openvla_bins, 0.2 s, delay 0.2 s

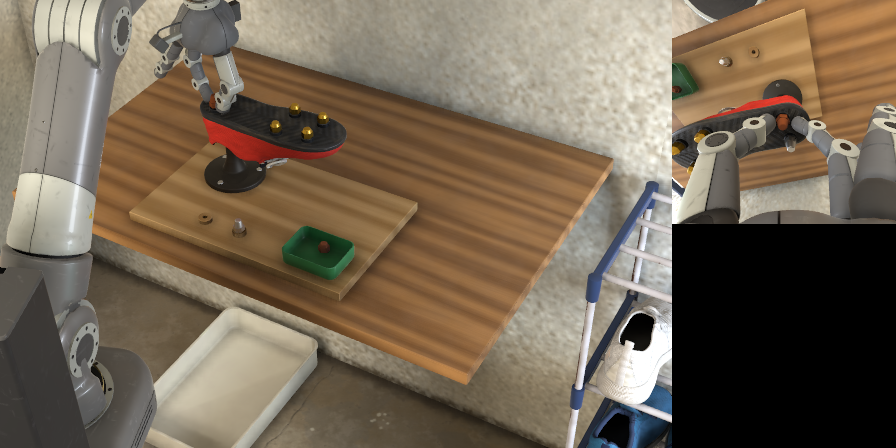R -203 -214 1864, 4 77 64, -64 -48 61, 21, tips 0 -24 176, 30 117 163, 0 21 178, -30 116 164. Camera 1211, -3 -77 -64

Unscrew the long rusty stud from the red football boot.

129 128 128 130 170 163 9 128 132 126 128 126 130 128 121 125 128 125 130
